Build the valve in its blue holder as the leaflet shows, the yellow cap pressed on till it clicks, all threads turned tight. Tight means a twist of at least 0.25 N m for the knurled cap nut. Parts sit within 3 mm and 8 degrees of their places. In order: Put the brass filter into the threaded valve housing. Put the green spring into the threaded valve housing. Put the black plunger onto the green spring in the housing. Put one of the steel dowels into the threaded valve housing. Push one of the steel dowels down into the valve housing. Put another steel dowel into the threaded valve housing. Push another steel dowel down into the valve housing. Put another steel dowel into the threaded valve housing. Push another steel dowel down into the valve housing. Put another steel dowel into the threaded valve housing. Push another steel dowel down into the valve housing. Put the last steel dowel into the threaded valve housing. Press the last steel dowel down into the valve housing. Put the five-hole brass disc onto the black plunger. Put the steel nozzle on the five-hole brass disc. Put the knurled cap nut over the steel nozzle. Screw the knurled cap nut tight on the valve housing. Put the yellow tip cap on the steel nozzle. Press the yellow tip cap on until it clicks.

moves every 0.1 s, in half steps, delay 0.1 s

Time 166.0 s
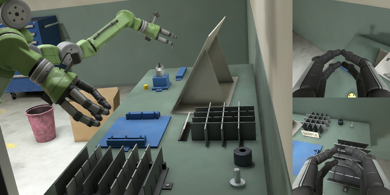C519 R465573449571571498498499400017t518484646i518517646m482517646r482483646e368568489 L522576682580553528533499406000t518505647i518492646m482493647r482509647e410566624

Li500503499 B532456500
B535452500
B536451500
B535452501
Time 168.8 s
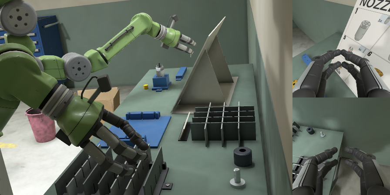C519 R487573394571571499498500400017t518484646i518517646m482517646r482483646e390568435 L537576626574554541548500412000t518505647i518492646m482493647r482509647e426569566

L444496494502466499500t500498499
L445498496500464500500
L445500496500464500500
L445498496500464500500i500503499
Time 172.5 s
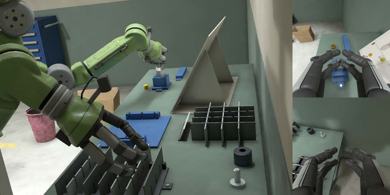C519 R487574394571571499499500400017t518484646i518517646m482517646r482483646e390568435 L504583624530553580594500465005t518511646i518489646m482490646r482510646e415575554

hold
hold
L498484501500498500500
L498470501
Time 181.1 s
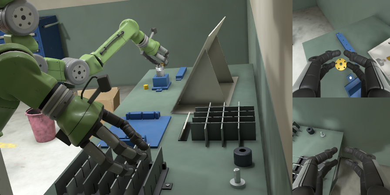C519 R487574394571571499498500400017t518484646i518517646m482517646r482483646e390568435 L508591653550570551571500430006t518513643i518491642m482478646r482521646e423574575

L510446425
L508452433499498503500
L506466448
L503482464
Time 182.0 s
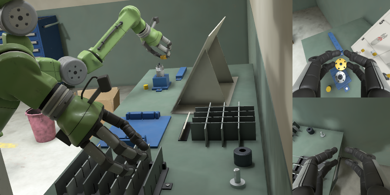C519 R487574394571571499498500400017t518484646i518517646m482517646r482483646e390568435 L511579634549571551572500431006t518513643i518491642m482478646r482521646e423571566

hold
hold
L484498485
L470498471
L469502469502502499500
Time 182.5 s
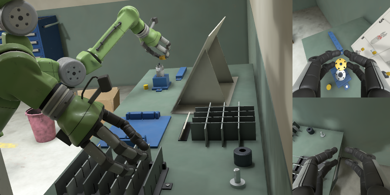C519 R488574394571571499498500400017t518484646i518517646m482517646r482483646e390568435 L509579632549571551572500431006t518513643i518491642m482478646r482521646e422571566

L476508477
L486516486
L496518495
L498514501
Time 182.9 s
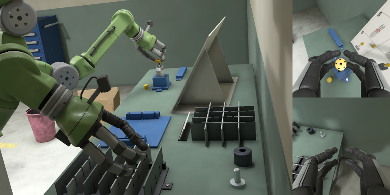C519 R487573394571571499498500400017t518484646i518517646m482517646r482483646e390568435 L505582628549570551571501430006t518513643i518491642m482478646r482521646e416574562

hold
hold
hold
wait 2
L499500498
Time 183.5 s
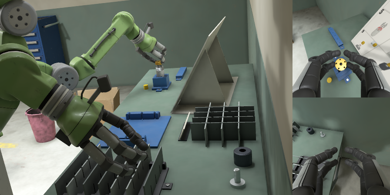C519 R487574394571571499498500400017t518484646i518517646m482517646r482483646e390568435 L505583628549571551571501430006t518513643i518491642m482478646r482521646e416575561

L499502498497502499500
L498502501
L496502501500500500500
L497502499
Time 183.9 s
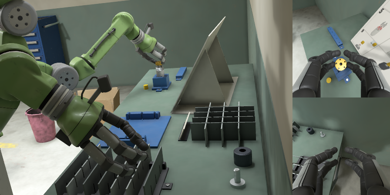C519 R487574394571571499499500400017t518484646i518517646m482517646r482483646e390568435 L505584628550571550571500429006t518513643i518491642m482478646r482521646e415575561

L497502499m500515495
hold
hold
hold
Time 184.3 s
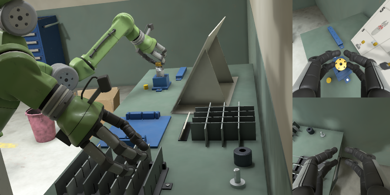C519 R487574394571571499498500400017t518484646i518517646m482517646r482483646e390568435 L505584628550571550571500430006t518513643i518491642m482478646r482521646e415575561

L497506499
L497512499
L498508501
hold
hold
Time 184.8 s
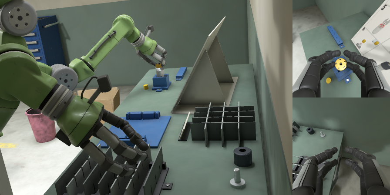C519 R487574394571571499499500400017t518484646i518517646m482517646r482483646e390568435 L505586628550571550571500430006t518513643i518491642m482478646r482521646e415576561

L497500499
Lt500504501i500495501m500510497r500491497
Lt500512503i500485504m500499500r500501500
Lt500517503i500479504m500492501r500509501
Lt500514502m500491501r500510501
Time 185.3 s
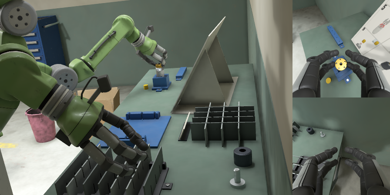C519 R487574394571571499499500400017t518484646i518517646m482517646r482483646e390568435 L505586628550571550571500430021t518520645i518483645m482476646r482523646e415576561

Li500490501
Lm500497500r500504500
Lr500501500
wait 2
L498480494t500494500i500504500m500505500r500494500
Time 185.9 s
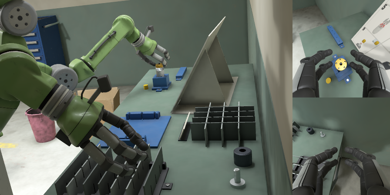C519 R487574394571571499499500400017t518484646i518517646m482517646r482483646e390568435 L505586628550571550571500430045t518531647i518470646m482469647r482531647e415576561

L501464485t500490500r500490500
L502466456500506500500t500495500i500504500m500505500r500495500
L506478425500512500500t500495500i500504500m500505500r500495500
L508488405499514498500i500504500m500505500r500497500e484508470
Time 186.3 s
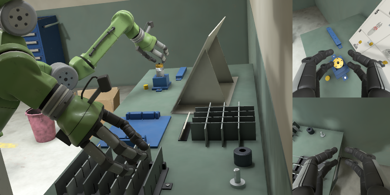C519 R487574394571571499498500400017t518484646i518517646m482517646r482483646e390568435 L505581624550571549570500428034t518523647i518473646m482473647r482524647e415575560

L508494398499516498500i500504500e480510471
L507498396500516500500i500501500r500497500e479508474
L509498396500516500500t500495499i500507499m500507498r500492498e480504476
L509498396499516498500t500501500i500502500m500501500r500499500e481502479
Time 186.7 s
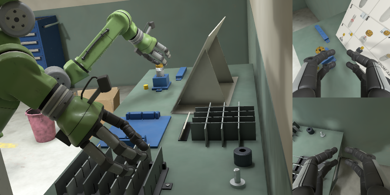C519 R487574394571571499498500400017t518484646i518517646m482517646r482483646e390568435 L507580602556570544561500421028t518521647i518477646m482478647r482521647e410576553

L509500396497516499500t500501500r500501500e484502480
L510500398498518501500i500499501e489502483
L509500396500518500500e492502486
L509500396499516498500e494500485
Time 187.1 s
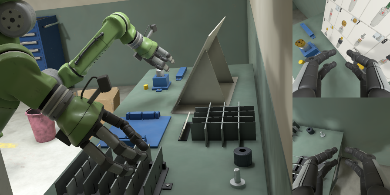C519 R487574394571571499498500400017t518484646i518517646m482517646r482483646e390568435 L509579578561570536551500414025t518521646i518479646m482480646r482520646e406577549

L509500396497516499500e499500485
L510498398498516501500e503498486
L510500398500518500500e507498484
L509500396499518498500e509498484
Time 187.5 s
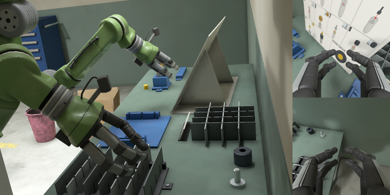C519 R487574394571571499498500400017t518484646i518517646m482517646r482483646e390568435 L512579555566570529541499409026t518521646i518479647m482479647r482520646e406577545

L507498396497516499500e513498482
L507498396499516498500e517496478
L510500398500518500500e519496478
L510498398498518501500e522494474
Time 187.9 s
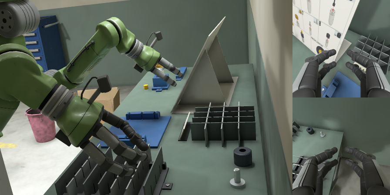C519 R487574394571571499498500400017t518484646i518517646m482517646r482483646e390568435 L514579532569569521529500404026t518521646i518479647m482479647r482520646e409576541

L508498398497516499500e522492472
L508498398499516498500e522492468
L509498400499516498500e523492465
L508498398499518498500e524490463
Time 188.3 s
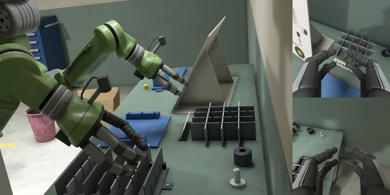C519 R487574394571571499498500400017t518484646i518517646m482517646r482483646e390568435 L516579508572569512517500402026t518521646i518479647m482479647r482520646e414575535

L508498398499518498500e524488461
L510498398497516499500e525486458
L508498398498516501500e524484457
L508498398500518500500e524482457
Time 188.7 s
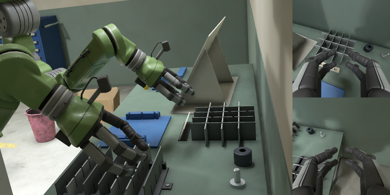C519 R487574394571571499498500400017t518484646i518517646m482517646r482483646e390568435 L518579485573568504505500400026t518521646i518479647m482479647r482520646e419572526

L509498400499518498500e523482455
L509498400497516499500e523480453
L509498400497516499500e524478452
L511498399499518498500
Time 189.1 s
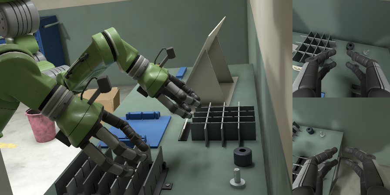C519 R487574394571571499498500400017t518484646i518517646m482517646r482483646e390568435 L520579462573568495493500400026t518521646i518479647m482479647r482520646e424567515

L511498401499518498500
L520496402497518499500
L533496408499518498500
L558500428499516498500
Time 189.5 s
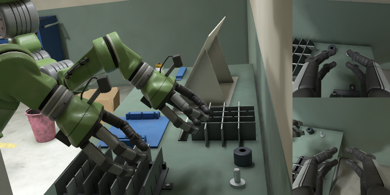C519 R487574394571571499498500400017t518484646i518517646m482517646r482483646e390568435 L523579439572568486481500402026t518521646i518479647m482479647r482520646e430560503

L577508449497516499500
L569534473497516499500
L548558492497516499500
L524562501497512499500
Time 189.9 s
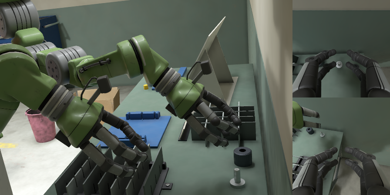C519 R487574393571571499498500400017t518484646i518517646m482517646r482483646e390568435 L537583425570568478470500405026t518521646i518479647m482479647r482520646e440551496

L507546506
L498526507499502498500
hold
hold
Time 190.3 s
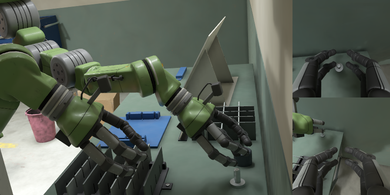C519 R487574394571571499498500400017t518484646i518517646m482517646r482483646e390568435 L540593425569567474465500406026t518521646i518479647m482479647r482520646e442554497

hold
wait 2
L500498504
L498498507
hold
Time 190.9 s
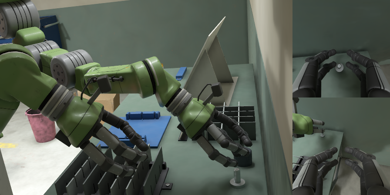C519 R487574394571571499499500400017t518484646i518517646m482517646r482483646e390568435 L540593425569567474464500407026t518521646i518479647m482479647r482520646e442554497

hold
hold
L499498503
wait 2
L500512504
L503526507
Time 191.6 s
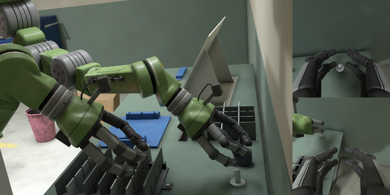C519 R487574394571571499498500400017t518484646i518517646m482517646r482483646e390568435 L540593425569567474464500407026t518521646i518479647m482479647r482520646e442554497

L503534507
L500534504
L497528503
L497518503
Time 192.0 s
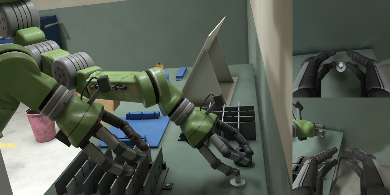C519 R487574394571571499498500400017t518484646i518517646m482517646r482483646e390568435 L541601426569567474465500407026t518521646i518479647m482479647r482520646e442556497

L497510503
hold
hold
hold
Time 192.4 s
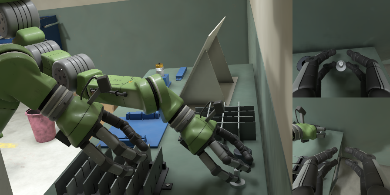C519 R487574394571571499498500400017t518484646i518517646m482517646r482483646e390568435 L541604426569567474464500407026t518521646i518479647m482479647r482520646e442557498

hold
hold
L498496501
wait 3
Lt500495500i500505500m500505500r500495500
hold
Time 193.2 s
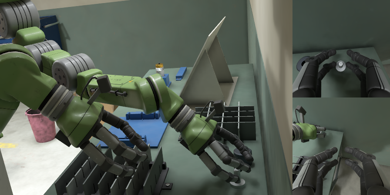C519 R487574394571571499498500400017t518484646i518517646m482517646r482483646e390568435 L541603426569567474464500407026t518521646i518479647m482479647r482520646e442557497

Li500506500m500505500r500495500
Lt500495500i500506500m500505500r500495500
Li500506500m500505500r500495500
Lt500495500i500506500m500505500r500495500
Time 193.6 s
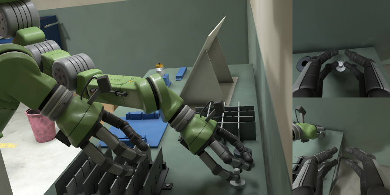C519 R487574394571571499498500400017t518484646i518517646m482517646r482483646e390568435 L541603426569567474464500407012t518514646i518486647m482485647r482514647e442557497

Lt500495500i500506500m500501500r500499500
Lt500495500i500506499r500500499
Lt500495500i500506499m500500499r500500499
Lt500495500
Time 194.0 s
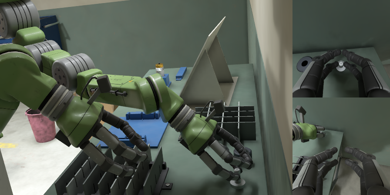C519 R487574394571571499498500400017t518484646i518517646m482517646r482483646e390568435 L541603426569567474464500407000t518508646i518493647m482486647r482514647e442557497

Lt500499499i500503499m500505498r500495499
Lt500498498i500505498m500507498r500494498
L497488503m500507498r500494498
L497470503i500504498
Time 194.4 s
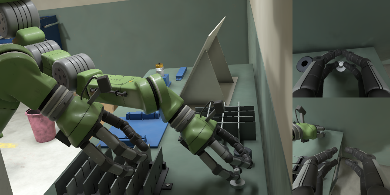C519 R487574394571571499498500400017t518484646i518517646m482517646r482483646e390568435 L541603426569567474464500407000t518507646i518494647m482487647r482513647e442557497

L499446503
L499426503500496500500
L497410503500492500500
L497398503500492500500
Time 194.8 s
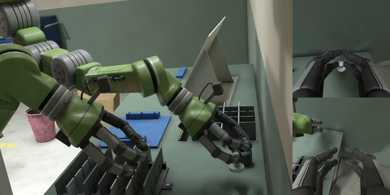C519 R487574394571571499499500400017t518484646i518517646m482517646r482483646e390568435 L541591426570567475466500406000t518508646i518495646m482487647r482513647e442554497

L493396505500492500500
L485398506500490500500
L462416512500490500500
L434442523500492500500
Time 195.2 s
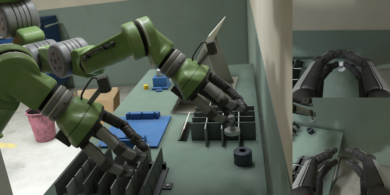C519 R487574394571571499498500400017t518484646i518517646m482517646r482483646e390568435 L538569427572567479473500404000t518508646i518495646m482487647r482513647e442545495

L425472546500492500500
L435488570500492500500
L455498590501490502500
L477502601501490502500
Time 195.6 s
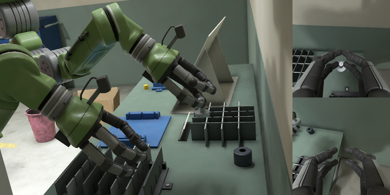C519 R487574394571571499499500400017t518484646i518517646m482517646r482483646e390568435 L524563438573566483478499402000t518508646i518495646m482487647r482513647e433552501

L490502607503490501500
L493504605503490501500
L493502604500490500500
L491500606500492500500
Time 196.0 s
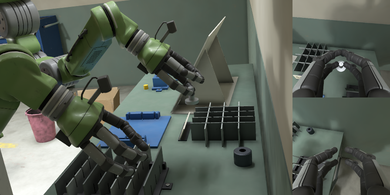C519 R487574394571571499499500400017t518484646i518517646m482517646r482483646e390568435 L522563461574567488485499401000t518508646i518495646m482487647r482513647e428559513

L492500608501492502500
L492502608503490501500
L493502605502490499500
L493502605500490500500
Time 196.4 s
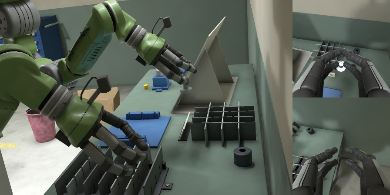C519 R487574394571571499499500400017t518484646i518517646m482517646r482483646e390568435 L521563484574567493491500400000t518508646i518495646m482487647r482513647e423564524

L494502607501490502500
L491500606501490502500
L492500580
L495500538
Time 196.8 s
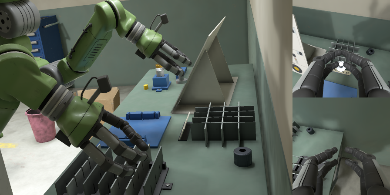C519 R487574394571571499499500400017t518484646i518517646m482517646r482483646e390568435 L520563506574567498497499400000t518507646i518495646m482487647r482513647e418567534

L499500509502498499500
hold
hold
hold
